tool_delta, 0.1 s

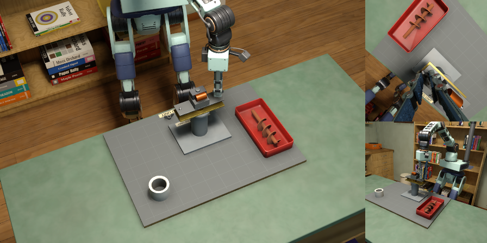R 78 1186 1132, 1 100 0, -11 0 -99, 17. Base. Camera 1388, -2 77 64, 100 3 0

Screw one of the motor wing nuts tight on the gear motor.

R500499490500500499500 B500500500
